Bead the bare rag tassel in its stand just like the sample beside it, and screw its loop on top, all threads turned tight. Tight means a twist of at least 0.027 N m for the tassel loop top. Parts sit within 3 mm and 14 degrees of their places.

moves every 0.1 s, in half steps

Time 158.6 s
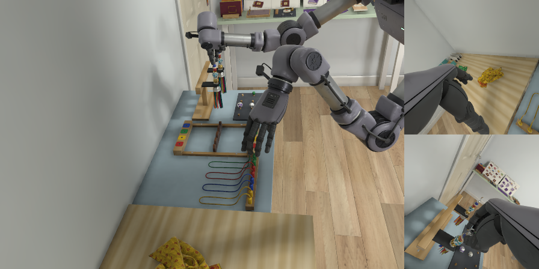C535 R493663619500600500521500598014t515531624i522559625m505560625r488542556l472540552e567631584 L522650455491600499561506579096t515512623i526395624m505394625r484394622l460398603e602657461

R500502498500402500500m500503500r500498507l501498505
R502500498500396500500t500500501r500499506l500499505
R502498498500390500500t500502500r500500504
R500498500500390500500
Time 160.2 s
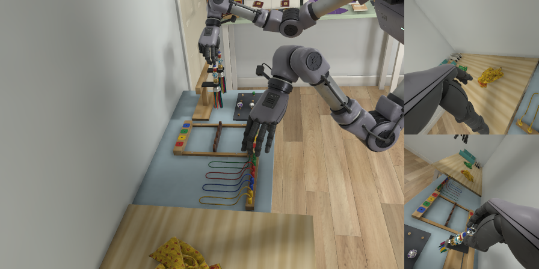C535 R494663618500600500466500406018t515530624i522564625m505563625r489540566l473538559e575632619 L522650455491600499561507579096t515512623i526395624m505394625r484394622l460398603e602657461

R500500500500488498500
R500500500500498500500
hold
Rt500502500i500498500m500498500
Rt500505500i500495500m500495500
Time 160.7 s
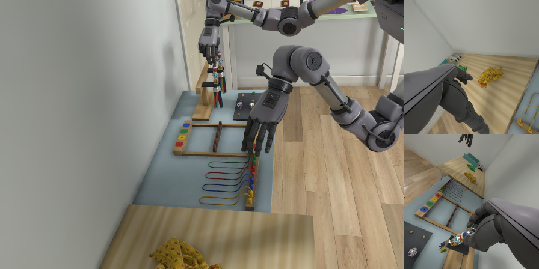C535 R494663618500600500468500405018t515531625i522563625m505563625r489540566l473538559e573630619 L522650455491600499561507579096t515512623i526395624m505394625r484394622l460398603e602657461

Rm500495500
Rt500505500i499494500m500494500
Rt500505500i499495500m500494500
Rt499500500i499494500m500497500
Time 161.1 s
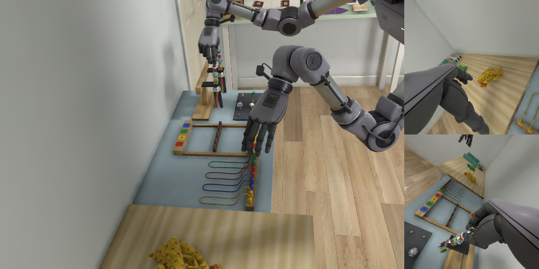C535 R494663618500600500468500405007t515535625i521557626m505557626r489540566l473538559e573630619 L522650455491600499561507579096t515512623i526395624m505394625r484394622l460398603e602657461

Rt500504499i500498499m500498499
Rt501510496i500497498m500496497r500500498l500500499
Rt502517494i500495497m500494496r500500497l500500497
Ri499493497
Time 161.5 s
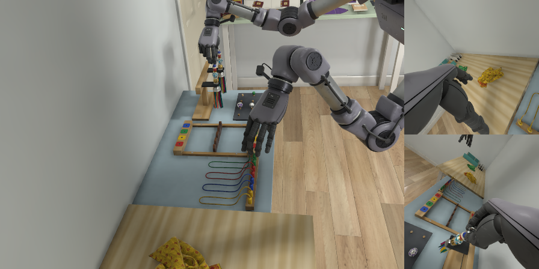C535 R494663618500600500468500405005t515537624i521556625m505556625r489540564l473538558e573630619 L522650455491600499561507579096t515512623i526395624m505394625r484394622l460398603e602657461

Rm500493497r500500497l500500498
Rr500500497l500500498
Rt500509497i500495498m500495498l500500498
Rr500500497l500500498
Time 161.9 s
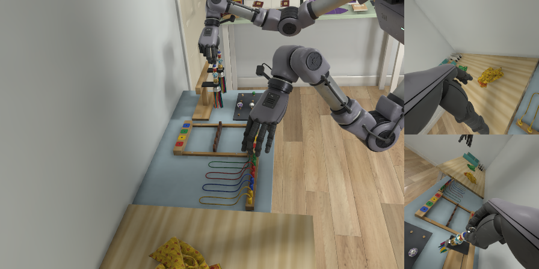C535 R494663618500600500468500405005t515537624i521556625m505556625r489540561l473538555e573630619 L522650455491600499561507579096t515512623i526395624m505394625r484394622l460398603e602657461

Rl500501498
Rt501510497i500496499r500501497l500501498
hold
Rr500501498l500501498
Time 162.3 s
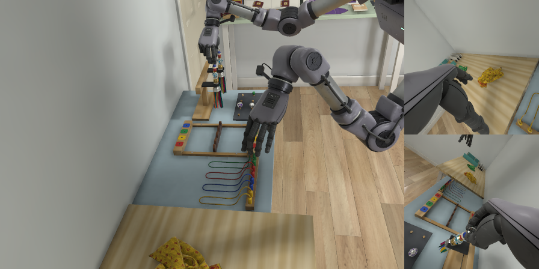C535 R494663618500600500468500405005t515537624i521556625m505556625r488541557l473539553e573630619 L522650455491600499561507579096t515512623i526395624m505394625r484394622l460398603e602657461

hold
hold
R500500500500506500500i500495498r500502499l500501499
R500502500500514500500
R500502500500526500500
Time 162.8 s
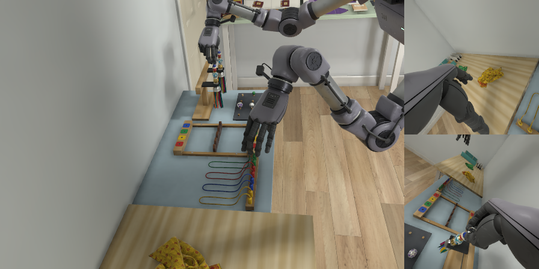C535 R494663618500600500464500407005t515536624i521556625m505556625r488543556l472540551e574632619 L522650455491600499561506579096t515512623i526395624m505394625r484394622l460398603e602657461

R500502500500540500500
R500502500500568500500
R500502498500594500500t501511496
R501502496500608500500t501513496i500494498m500494497
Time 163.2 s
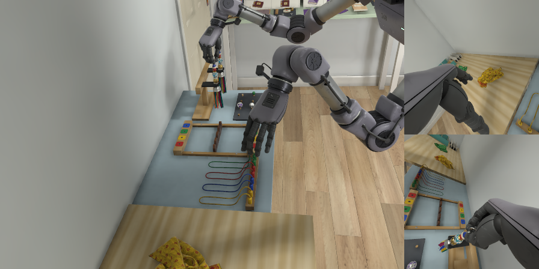C535 R493663618500600500432500427005t515536624i521556625m505556625r488543556l472540551e584642621 L522650455491600499561506579096t515512623i526395624m505394625r484394622l460398603e602657461

R499502496500612500500t501514495m500493497
R497502496500612500500
R498502498500614500500
R498502498500610500500
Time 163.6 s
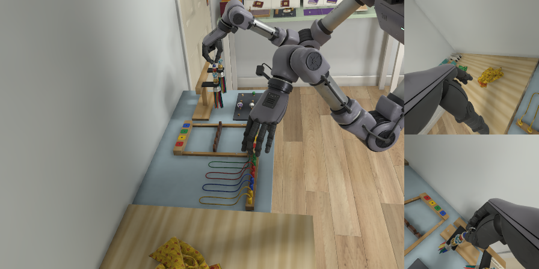C535 R493663617500600499400500509004t515537624i521556625m505556625r488543556l472540551e588652608 L522650455491600499561507579096t515512623i526395624m505394625r484394622l460398603e602657461

R498502498502610500500
R498502498502612500500
R498502498502614498500
R498502500502614498500
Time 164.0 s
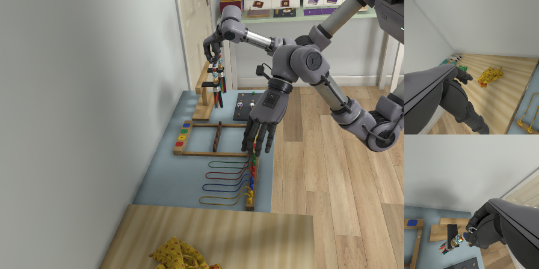C535 R493663618499600499430500571004t515537624i521556625m505556625r488543556l472540551e582650591 L522650455491600499561507579096t515512623i526395624m505394625r484394622l460398603e602657461

R498502500502612498500
R498502500502612498500
R498502500502608498500
R500502502502590498500
